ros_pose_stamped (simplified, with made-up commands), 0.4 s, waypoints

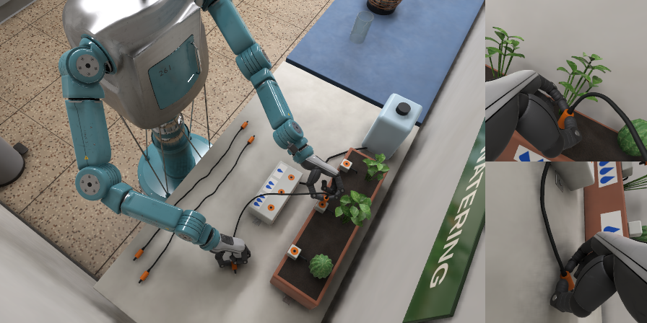R 630 -327 840, 37 -34 -86, 67 75 0, 6, tips 18 32 106, 18 62 108, 7 44 74. L 748 -58 1004, 56 -72 -41, -79 -61 0, 3, tips 19 -33 107, 20 -57 108, 6 -46 62. Base. Camera 773 -510 1914, -28 39 -88, 79 61 2
right_pose: {position: {x: 0.6304, y: -0.3265, z: 0.8399}, orientation: {x: 0.343, y: 0.902, z: -0.094, w: 0.243}}
right_gripper: {position: 0.0059}
right_thumb: {thumb_x: 0.0178, thumb_y: 0.0316, thumb_z: 0.1064}
right_index: {index_x: 0.0181, index_y: 0.0615, index_z: 0.1077}
right_middle: {middle_x: 0.0066, middle_y: 0.0437, middle_z: 0.0744}
left_pose: {position: {x: 0.7480, y: -0.0576, z: 1.0039}, orientation: {x: 0.754, y: -0.370, z: 0.488, w: 0.237}}
left_gripper: {position: 0.0033}
left_thumb: {thumb_x: 0.0194, thumb_y: -0.0331, thumb_z: 0.1066}
left_index: {index_x: 0.0199, index_y: -0.0573, index_z: 0.1077}
left_middle: {middle_x: 0.0063, middle_y: -0.0456, middle_z: 0.0624}
base: {forward: 0.0000, left: 0.0000, turn_left: 0.000}

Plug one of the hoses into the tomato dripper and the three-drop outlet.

right_pose: {position: {x: 0.6302, y: -0.3264, z: 0.8395}, orientation: {x: 0.343, y: 0.902, z: -0.095, w: 0.243}}
right_gripper: {position: 0.0000}
right_thumb: {thumb_x: 0.0177, thumb_y: 0.0381, thumb_z: 0.1027}
right_index: {index_x: 0.0192, index_y: 0.0531, index_z: 0.1041}
right_middle: {middle_x: 0.0066, middle_y: 0.0437, middle_z: 0.0724}
left_gripper: {position: 0.0000}
left_thumb: {thumb_x: 0.0204, thumb_y: -0.0418, thumb_z: 0.1031}
left_index: {index_x: 0.0207, index_y: -0.0475, index_z: 0.1020}
left_middle: {middle_x: 0.0063, middle_y: -0.0456, middle_z: 0.0616}
